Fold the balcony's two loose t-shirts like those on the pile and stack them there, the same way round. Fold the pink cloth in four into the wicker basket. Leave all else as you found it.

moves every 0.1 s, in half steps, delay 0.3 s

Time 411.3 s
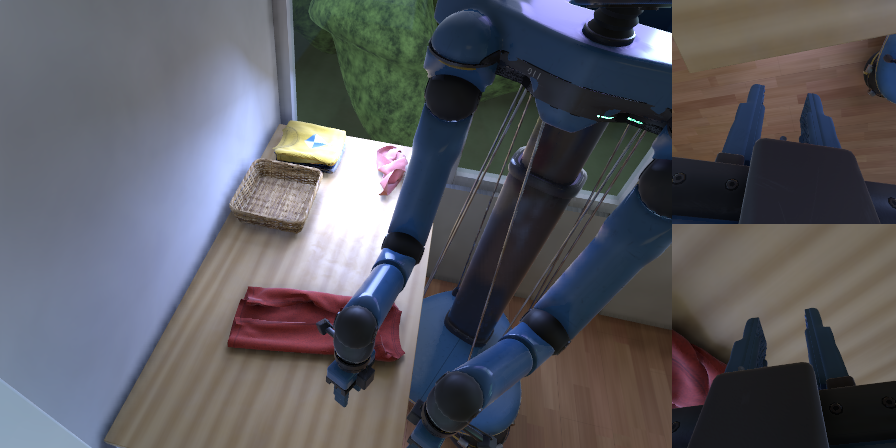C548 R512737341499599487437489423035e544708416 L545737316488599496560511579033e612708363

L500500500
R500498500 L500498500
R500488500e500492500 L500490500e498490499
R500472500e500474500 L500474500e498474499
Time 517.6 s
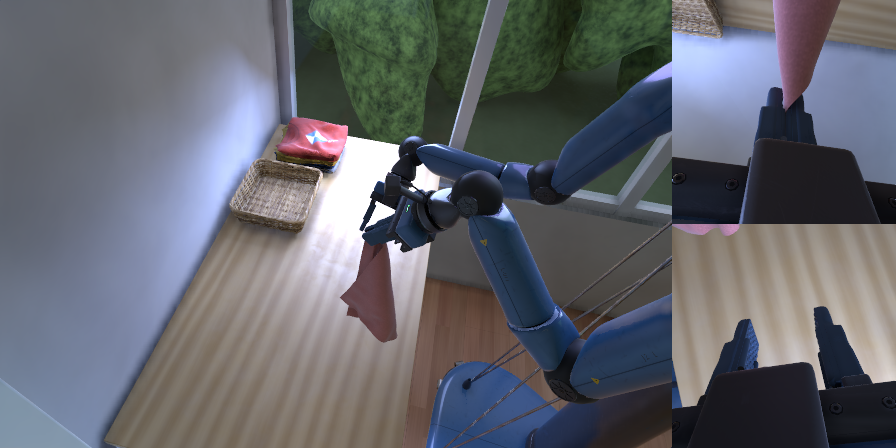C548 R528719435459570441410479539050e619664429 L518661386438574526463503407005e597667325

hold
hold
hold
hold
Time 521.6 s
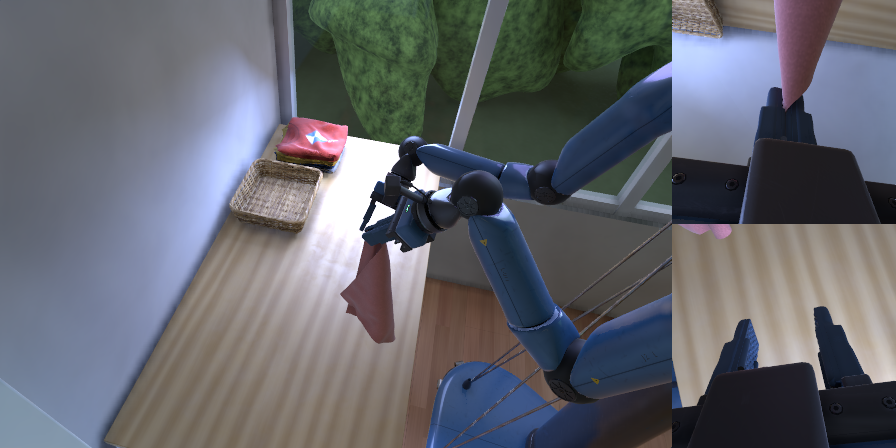C548 R528719435459570441410479539050e619664429 L518661386438574526463503407005e597667325

hold
hold
hold
hold
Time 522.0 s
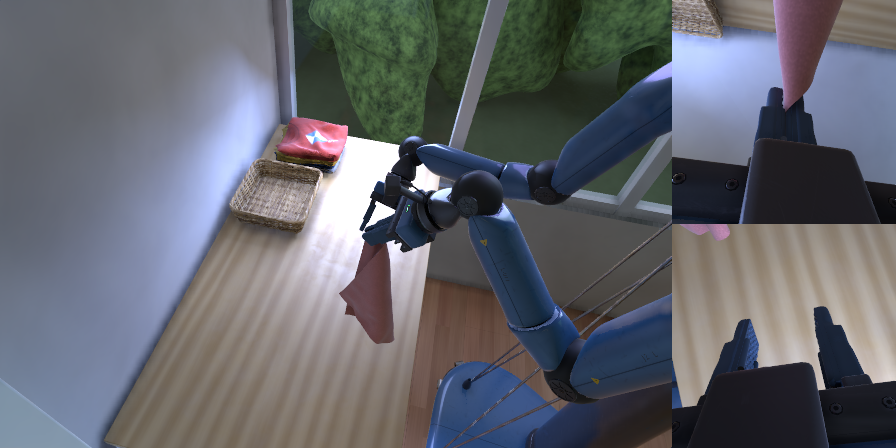C548 R528719435459570441410479539050e619664429 L518661386438574526463503407005e597667325

hold
hold
hold
hold
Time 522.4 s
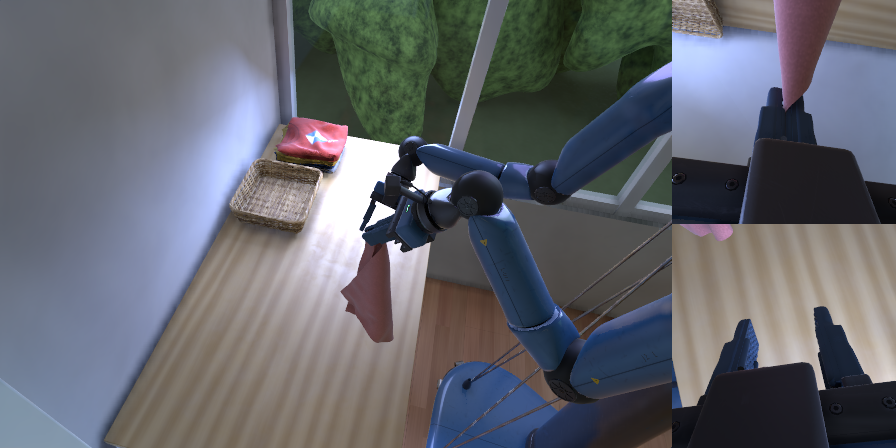C548 R528719435459570441410479539050e619664429 L518661386438574526463503407005e597667325

hold
hold
hold
hold
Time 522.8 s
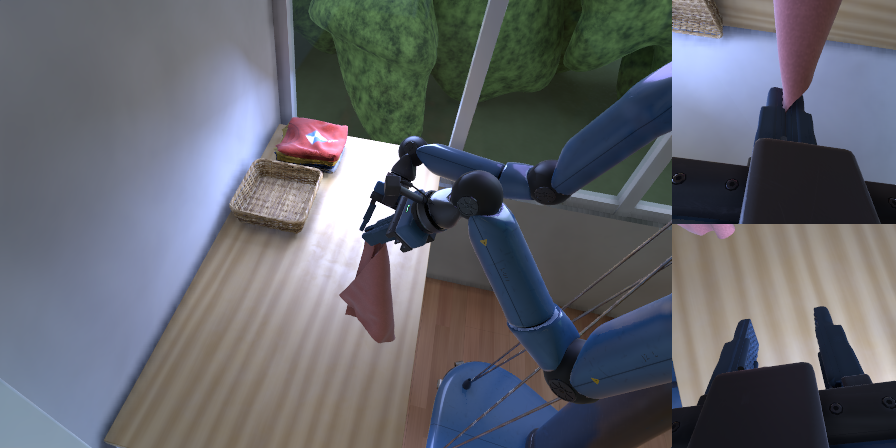C548 R528719435459570441410479539050e619664429 L518661386438574526463503407005e597667325

hold
hold
hold
hold
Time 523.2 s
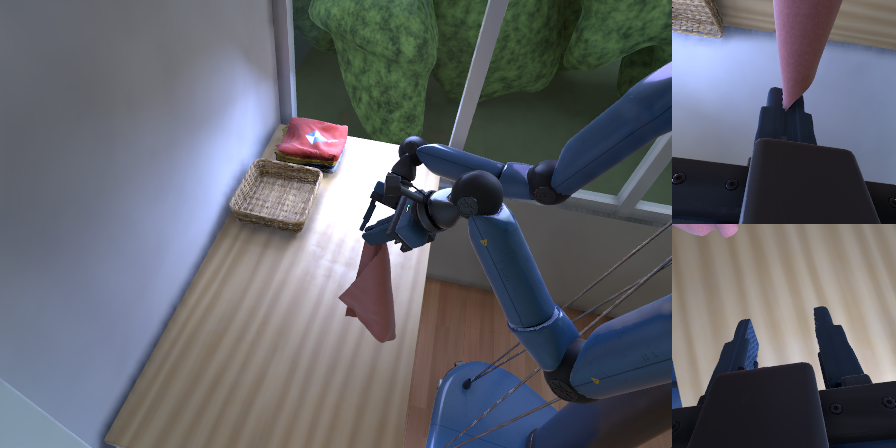C548 R528719435459570441410479539050e619664429 L518661386438574526463503407005e597667325

hold
hold
hold
hold
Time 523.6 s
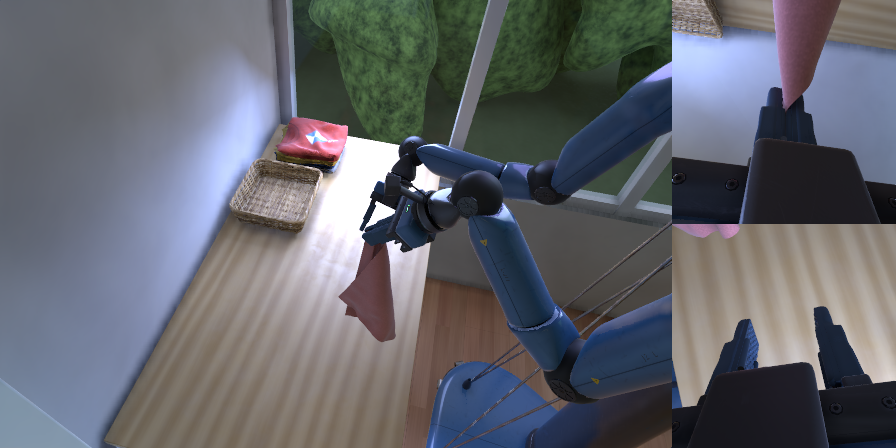C548 R528719435459570441410479539050e619664429 L518661386438574526463503407005e597667325

hold
hold
hold
hold
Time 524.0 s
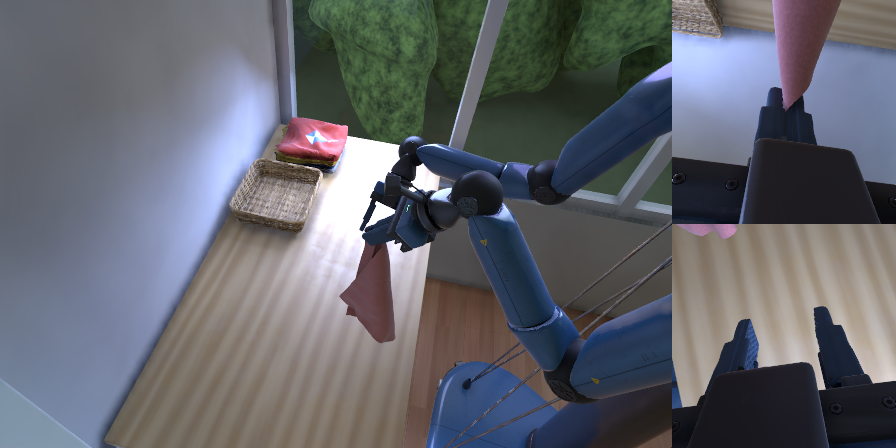C548 R528719435459570441410479539050e619664429 L518661386438574526463503407005e597667325

hold
hold
hold
hold
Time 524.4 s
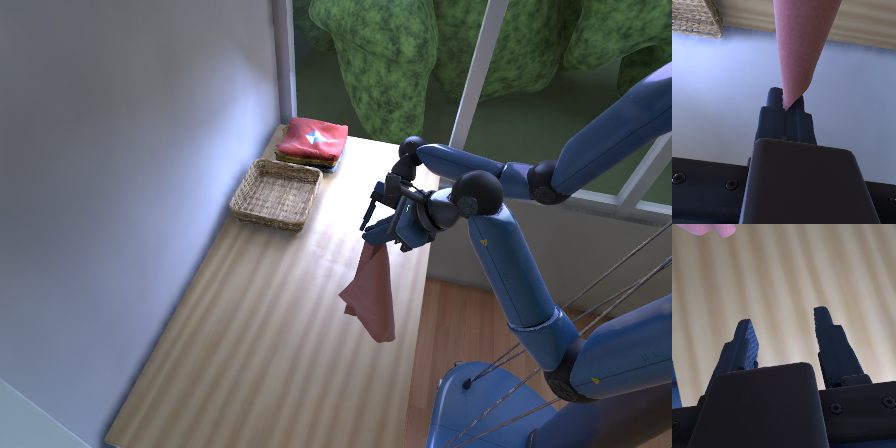C548 R528719435459570441410479539050e619664429 L518661386438574526463503407005e597667325

hold
hold
hold
hold
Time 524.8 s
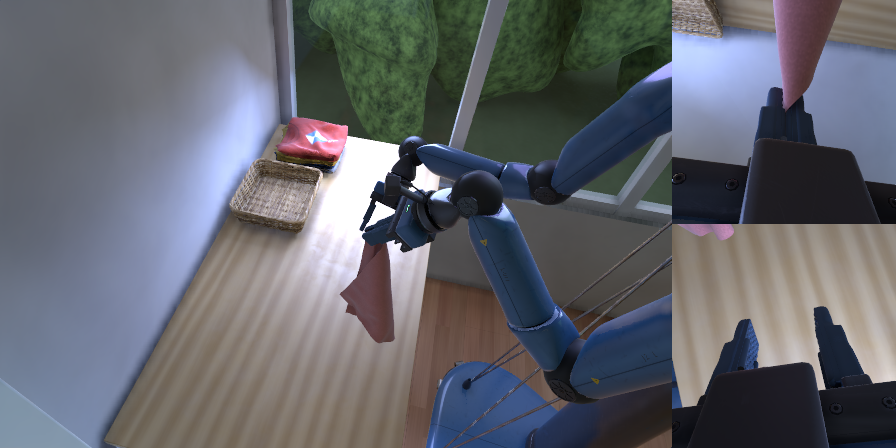C548 R528719435459570441410479539050e619664429 L518661386438574526463503407005e597667325

hold
hold
hold
R490498496502494501500
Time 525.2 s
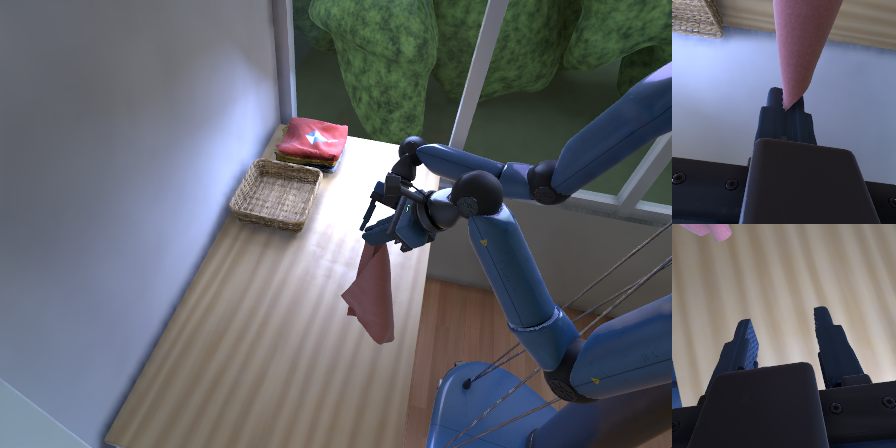C548 R528719435459570441410479539050e619664429 L518661386438574526463503407005e597667325

R481496493503486499500
R471492487506480499500
R462492481509476501500
R460492478509472501500
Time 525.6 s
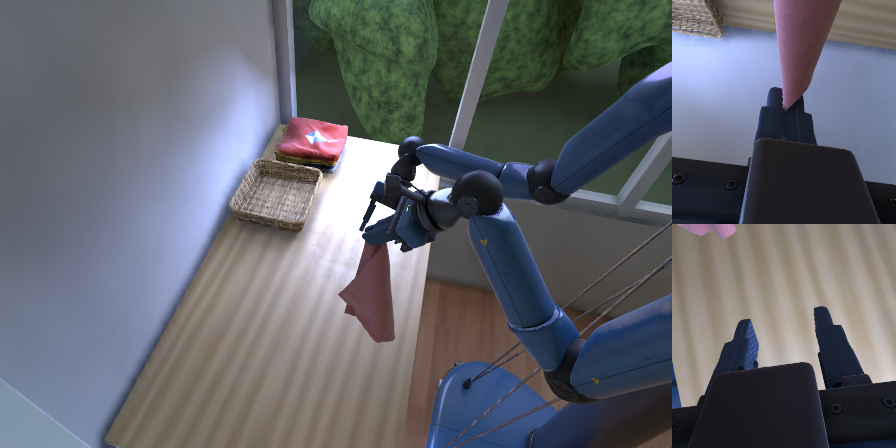C548 R526719435460570440409479535050e616663430 L518661386438574526463503407005e597667325

R464490475509472501500
R468490471509472501500
R472492469510472499500
R474490465510472499500
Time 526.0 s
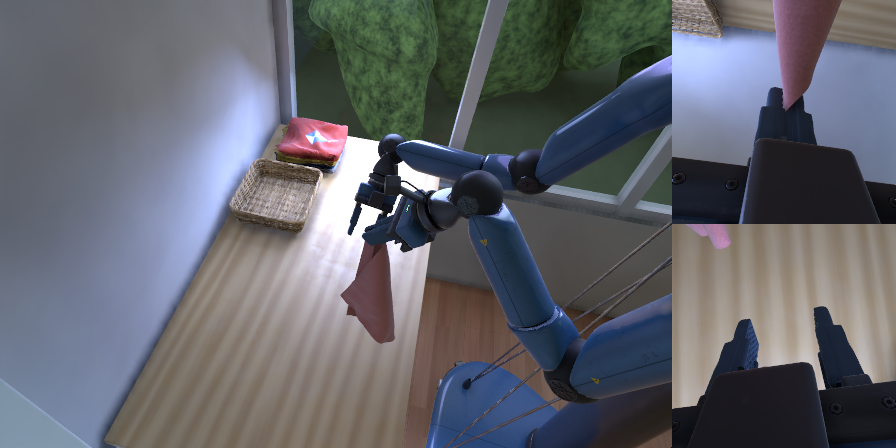C548 R519718431471573438404477519050e606658432 L518661386438574526463503407005e597667325

R478490463509474501500
R482490461509474501500
R484490457509472501500
R484490453509472501500
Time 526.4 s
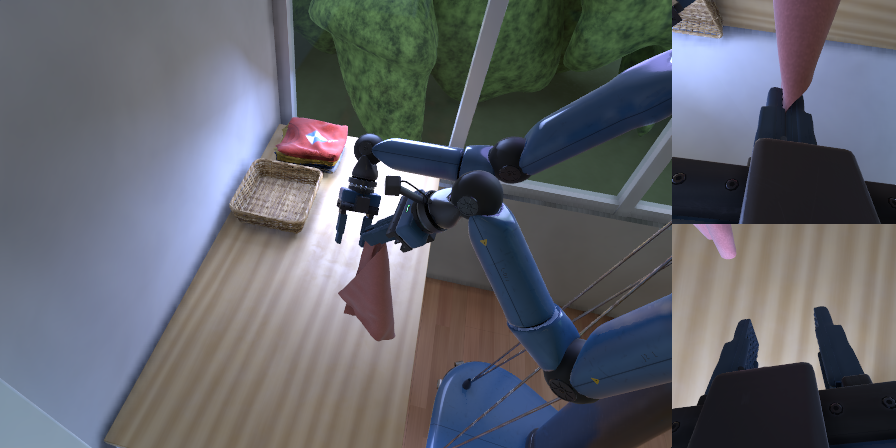C548 R513716424484577439403477496050e594651432 L518661386438574526463503407005e597667325

R485490448510472499500
R484490446510472499500
R482490445509472501500
R483490440509474501500
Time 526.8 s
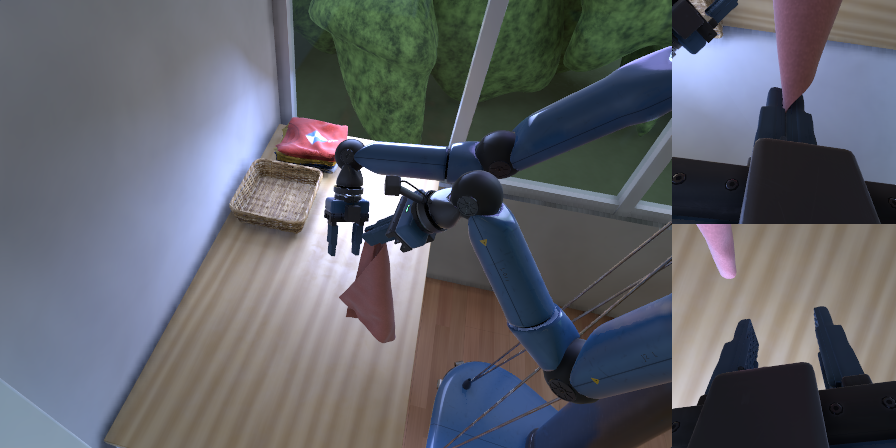C548 R508714413498582443407478471050e583643427 L518661386438574526463503407005e597667325

R484492441509474501500
R488492450507478500500
R491492464504486500500
R494496482503492502500
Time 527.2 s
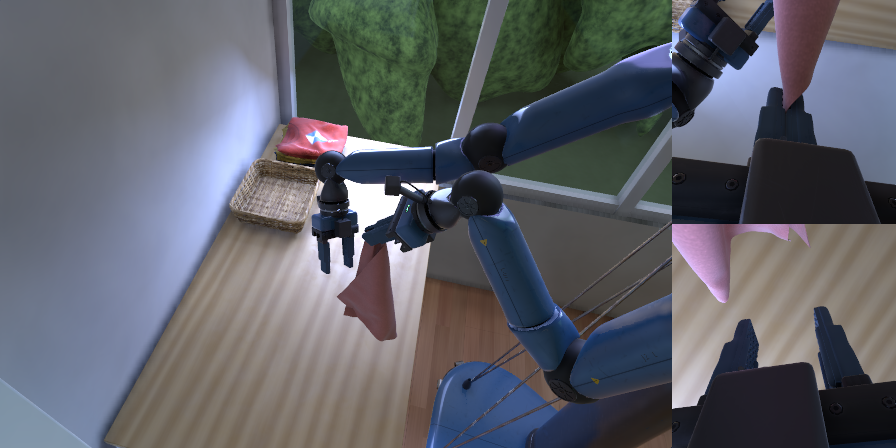C548 R505712402508585448414480453050e575636422 L518661386438574526463503407005e597667325

hold
R502500501500500500500
R500498500
hold
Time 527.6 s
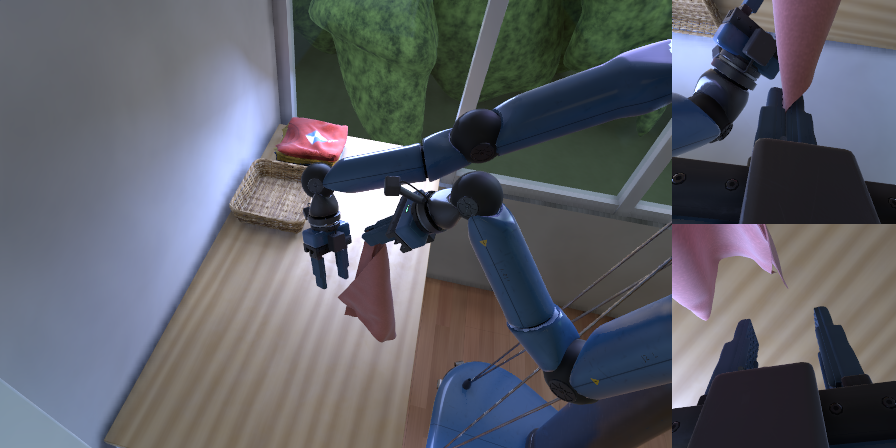C548 R503711394514587454420482442050e567625417 L518661386438574526463503407005e597667325

hold
hold
hold
R502500501
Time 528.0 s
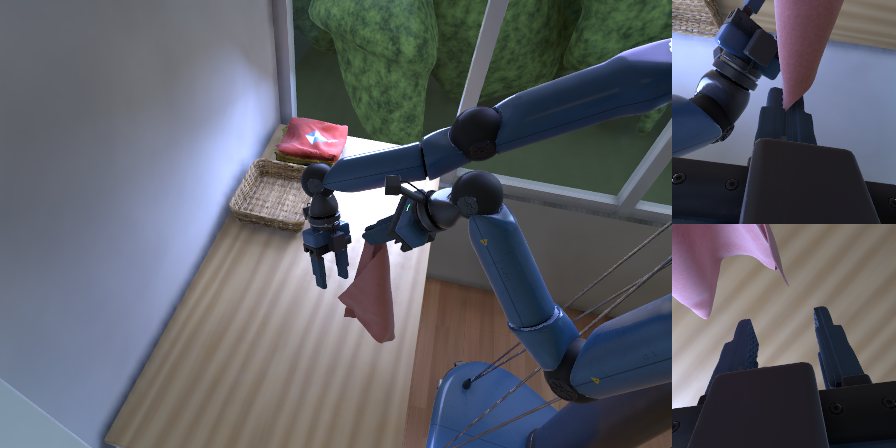C548 R503710394514587454420482442050e566624417 L518661386438574526463503407005e597667325

hold
hold
hold
hold
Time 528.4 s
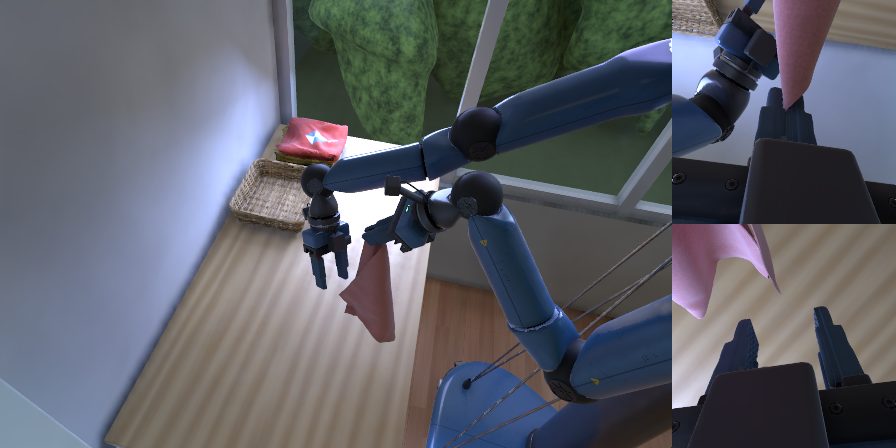C548 R503711394514587454420482442050e567624417 L518661386438574526463503407005e597667325

hold
hold
hold
hold
hold
